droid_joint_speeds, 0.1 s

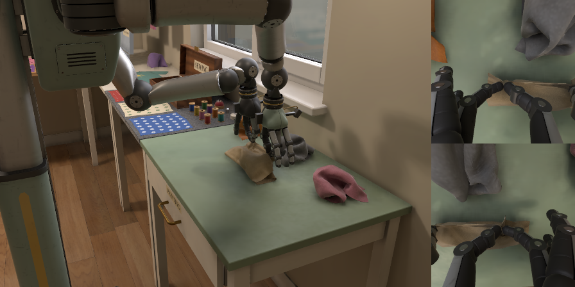R joints 91 7 -123 73 -59 10 -112, 576 -53 828, 0 0 -100, 0 -100 0, 0, tips 0 -11 144, 23 77 145, 0 6 144, -23 78 145. L joints 24 -2 -27 84 33 -103 80, 582 83 826, 9 -2 -100, -7 -100 1, 0, tips 0 10 144, 23 -86 142, 0 -7 145, -23 -77 145. Torso joints 774. Base. Camera -33 -996 1327, 38 84 -39, 91 -41 -1

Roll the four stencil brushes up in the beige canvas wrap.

[0.09, 0.03, 0.05, 0.10, -0.06, 0.02, 0.04, 1.00, 0.000, 0.000, 0.000, 0.000, 0.000, 0.000, 0.000, 0.000, 0.000, 0.000, 0.000, 0.000, -0.05, 0.07, -0.06, 0.23, 0.10, -0.03, 0.13, 1.00, 0.000, 0.000, 0.000, 0.000, 0.000, 0.000, 0.000, 0.000, 0.000, 0.000, 0.000, 0.000, 0.000, 0.000, 0.000, 0.00]
